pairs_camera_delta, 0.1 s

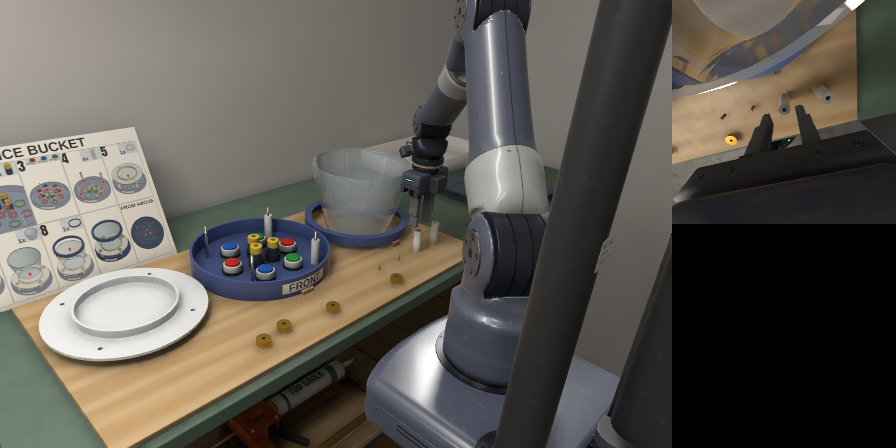R 193 -11 1192, -5 91 42, 72 -26 65, 35. Base. Camera 583, 4 -90 -42

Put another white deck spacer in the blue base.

position x=-1 y=+12 z=+5 | base forward=+0 left=+0 turn_left=+0.0
